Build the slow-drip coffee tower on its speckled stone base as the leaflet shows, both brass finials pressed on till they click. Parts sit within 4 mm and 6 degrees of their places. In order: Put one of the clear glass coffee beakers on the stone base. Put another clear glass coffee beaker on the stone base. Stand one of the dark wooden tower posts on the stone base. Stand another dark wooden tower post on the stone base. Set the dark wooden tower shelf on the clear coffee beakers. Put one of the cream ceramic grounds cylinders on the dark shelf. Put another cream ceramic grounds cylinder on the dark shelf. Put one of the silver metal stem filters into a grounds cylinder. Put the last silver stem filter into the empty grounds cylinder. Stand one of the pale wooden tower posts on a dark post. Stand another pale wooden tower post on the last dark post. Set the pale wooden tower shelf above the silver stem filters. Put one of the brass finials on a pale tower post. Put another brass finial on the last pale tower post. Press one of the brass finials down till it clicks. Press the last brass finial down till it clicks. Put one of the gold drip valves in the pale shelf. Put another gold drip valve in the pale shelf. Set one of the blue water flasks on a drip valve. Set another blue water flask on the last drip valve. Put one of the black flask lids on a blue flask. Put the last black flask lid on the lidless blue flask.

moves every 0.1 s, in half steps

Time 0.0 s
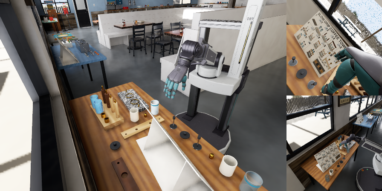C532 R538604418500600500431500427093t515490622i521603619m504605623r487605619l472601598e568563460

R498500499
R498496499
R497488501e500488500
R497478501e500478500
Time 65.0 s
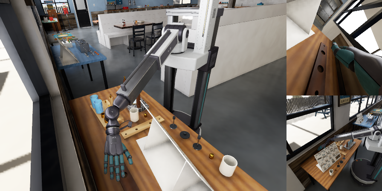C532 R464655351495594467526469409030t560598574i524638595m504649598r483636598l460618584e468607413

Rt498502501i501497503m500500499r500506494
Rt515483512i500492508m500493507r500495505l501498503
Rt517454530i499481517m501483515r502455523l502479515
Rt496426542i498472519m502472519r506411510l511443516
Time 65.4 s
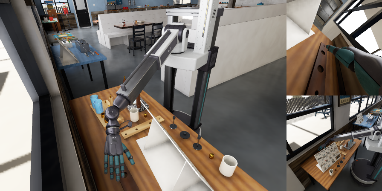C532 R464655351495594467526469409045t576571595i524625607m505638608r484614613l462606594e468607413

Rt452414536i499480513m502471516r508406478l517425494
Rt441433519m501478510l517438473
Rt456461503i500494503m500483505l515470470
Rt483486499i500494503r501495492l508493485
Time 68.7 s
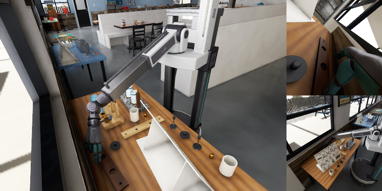C532 R434662374494594468527470408093t509484620i523604619m506605623r491531579l482533571e442613432

R466510548t509494497
R469512545t509494497
R475512537t509493498
R482512523t508493498
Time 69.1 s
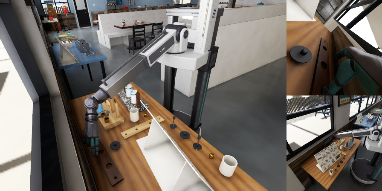C532 R429661382494594468527471408093t513489621i523604619m506605623r491531579l482533571e437613440

R491508509t508492497
R496494505t507489496
R496474503t506487496
R497462501t503490497
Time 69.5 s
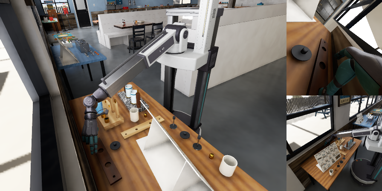C532 R428659384494594467527470408093t521481618i523604619m506605623r491531579l482533571e437610441

R499464502t497503502
R497478501t495508503
R498490499t495510504
Rt497508502
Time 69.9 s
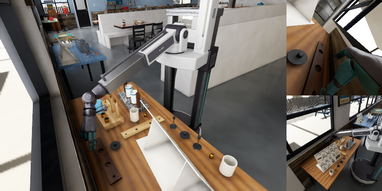C532 R428654384495594467527469409093t517485621i523604619m506605623r491531579l482533571e437606442

hold
hold
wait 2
R500502500
hold
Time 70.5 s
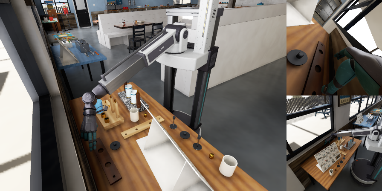C532 R428654384495594467527469409093t516490622i523604619m506605623r491531579l482533571e437606442

hold
hold
R523496480t499505500i500497501m500496500
R546492460500502500500t499509500i500493502m500492500
R546494460503512499500t500511500i500491502m500489500
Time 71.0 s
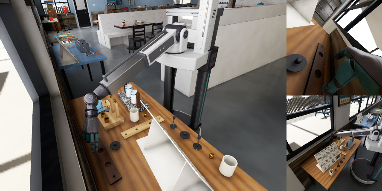C532 R433653380494594467526469409091t515495622i523601620m506601623r491531579l482533571e441606438

R534498472505524498500t500506500i500492502m500494500
R520500481508532497500t500505500i500494501m500494500
R512500490510536498500i500494501m500498500l501500500
R505500494511538496500t500507501i500494502m500496501r500499497l501499498
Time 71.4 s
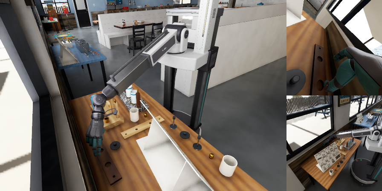C532 R437653376490596474505475403075t515503622i523592622m506593623r491531578l482533571e453603433

R508500493509538495500t500501500i500497501m500498500r500500499l501500500
R505500494509538495500i500500501l500500501
R505500494509538495500i500502500
R505500494509538495500
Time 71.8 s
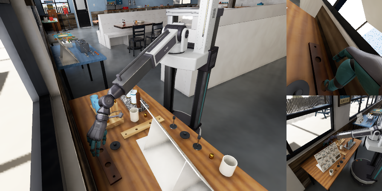C532 R439654375488598484477482404071t515504622i523589623m506591623r491531578l481532570e462601429

R506502492510538494500
R503502493508538493500
R503502495508538493500
R502504496506538492500
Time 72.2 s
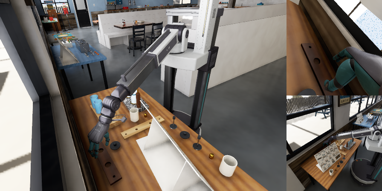C532 R440654373490599492454488412072t515504622i523590623m506591623r491531578l481532570e469599423

R503506495506540492500
R502506496506540492500
R502506496504538491500
R498506499504536491500
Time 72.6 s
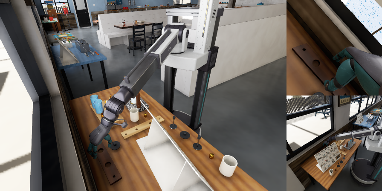C532 R441655373496600498428496431072t515504622i523590623m506591623r491531578l481532570e473599416

R498508499503532493500
R498516499503520495500
R500524500502510496500
R499518502
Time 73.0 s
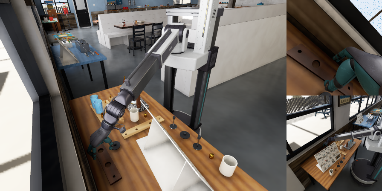C532 R441659373500600501417500444072t515504622i523590623m506591623r491531578l481532570e474601412

hold
hold
hold
hold
R498520499498500499500
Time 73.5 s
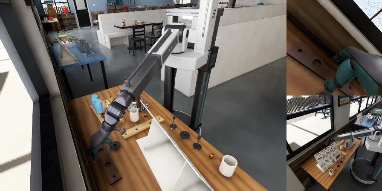C532 R441660373500600501417500444072t515504622i523590623m506591623r491531578l481532570e474601412

R500540500t500501500i500499500m500498500
R499542502t500504500i500495500m500495500
R499534502t500508500i500492500m500491500
R497520501t500510500m500489500
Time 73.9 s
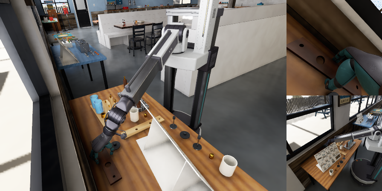C532 R441668372500600500417500444061t515508622i523584623m506584623r491531578l481532570e474609412

Rt500509500i500494500m500495500
Rt500507500i500498500m500499500
Ri500494500m500497499r500499498l501500499
Rt501513499i500491500m500492499r500499496l502499496
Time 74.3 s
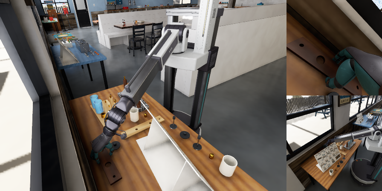C532 R441668373501600500417501444053t515511622i523580623m506580622r491531577l482532570e474609412

Rt501520497i499488499m500489498
Rr500499496l502500496
Rt501524495i499486499m499488498r500499496l502500496
Rt501522496i499487499r500499496l501500496
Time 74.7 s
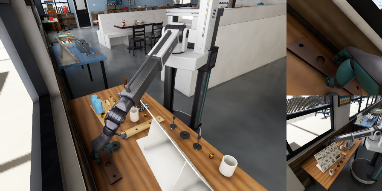C532 R441668373501600500417501444050t515512622i524578623m506578623r491530573l483531564e473609412

Rt501521496m500489498r500499496l501499496
R497500501r500499496l501499496
R497484501t501523495i499487498m500488497r500499496l501500496
R497464507t501524494i499486498r500499496
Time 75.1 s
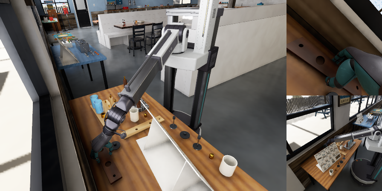C532 R441666373501600500417501444050t515512622i524578623m507578623r492529569l484530559e474608412

R486442533r500500496
R475432561t501523495r500500496l500500499
R467434582
R463440591
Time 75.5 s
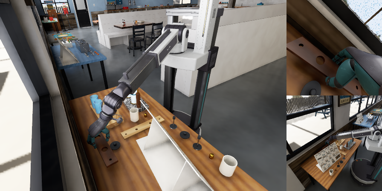C532 R436652386500600500417500444050t515513622i524578623m507578623r492528566l483531557e471596423

R462446593r500500497
R462448593
R461448594
R461448594
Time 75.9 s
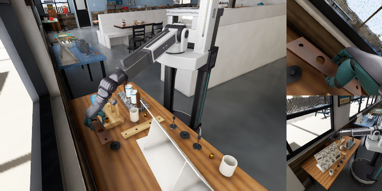C532 R429642404500600500417500444050t515513622i524578623m507578623r492528565l483531556e466586442

R461448594
R461450594
R461448594
R461448594
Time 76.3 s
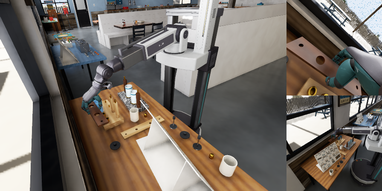C532 R421630427500600499417500444050t515513622i524578623m507578623r492528565l483531556e460576460

R459448593
R461448594
R462448593
R462450593t502523494
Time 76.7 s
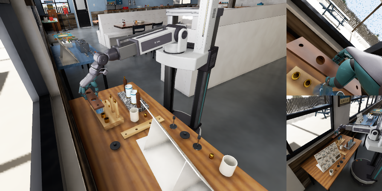C532 R413619447500600499417500444050t515513622i524578623m507578623r492528565l483531556e455567478

R463456586
R466468579
R476488559
R483508539
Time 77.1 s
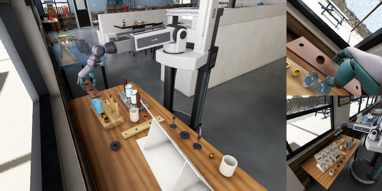C532 R407614462500600499417500444050t516513622i524578623m507578623r492528565l483531556e450561492

R491510518
hold
hold
hold
hold
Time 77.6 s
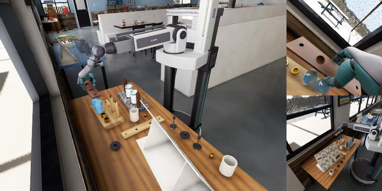C532 R406614464500600500417500444050t516513622i524578623m507578623r492528565l483531556e449562494

hold
B498503500
B493509500
B488517500
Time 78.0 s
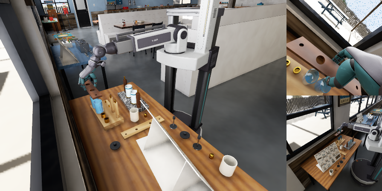C532 R409615463501600500417500444050t516513622i524578623m507578623r492528565l483531556e451562494

B483523500
B478529500
B474535500
B471539500
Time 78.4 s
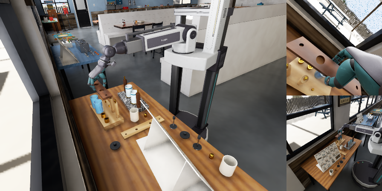C532 R423615462501600500417500444050t516513622i524578623m507578623r492528565l483531556e466562492

B469542500
B467545499
B466547499
B465548500
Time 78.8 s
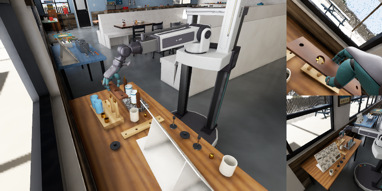C532 R450615458500600500417500444050t516513622i524578623m507578623r492528565l483531556e489562489

B465547500
B467544500
B470541500
B472538500
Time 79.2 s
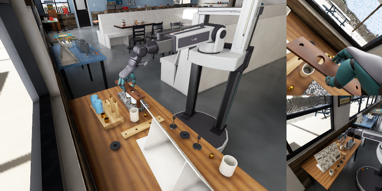C532 R470614456500600500417500444050t516513622i524578623m507578623r492528565l483531556e513562486

B476533500
B480527500
B484521500
R496502500 B489514500
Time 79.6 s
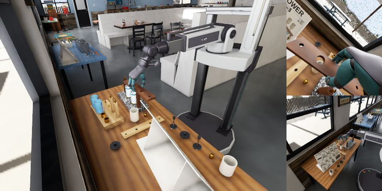C532 R486614453500600500417500444050t516513622i524578623m507578623r492528565l483531556e528562484

B495507500
hold
hold
hold
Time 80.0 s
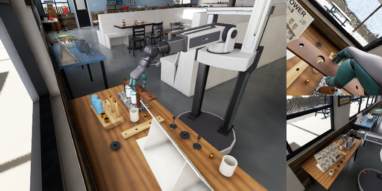C532 R487615453500600500417500444050t516513622i524578623m507578623r492528565l483531556e530562483

hold
hold
hold
R488502525500502500500
R477504551500504500500
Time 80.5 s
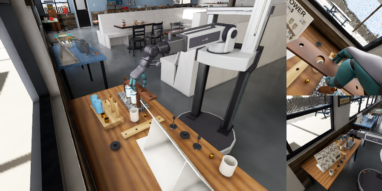C532 R486615455500600500417500445050t516513622i524578623m507578623r492528565l483531556e529562485

R469506574500506500500
R464508587500506500500
R461510594500506500500
R459508593500506500500
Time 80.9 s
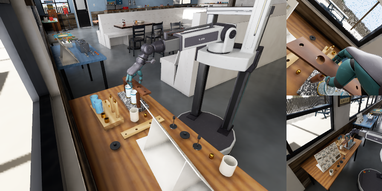C532 R479617473500600499414500448050t516513622i524578623m507578623r492528565l483531556e524564499

R460508592502508501500
R462508593502508501500
R466508584500506500500
R470510570500504500500
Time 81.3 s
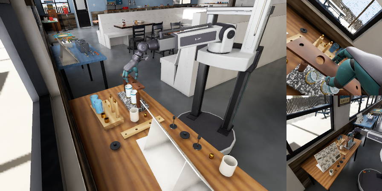C532 R472618491500600499412500452050t516513622i524578623m507578623r492528565l483531556e519566514

R481516544502504501500
R490522520
R496516503
hold
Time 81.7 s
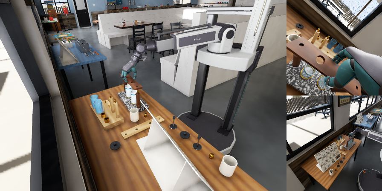C532 R469622499500600499411500454050t516513622i524578623m507578623r492528565l483531556e517569519

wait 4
R501498498
hold
hold
R499500497
hold
hold
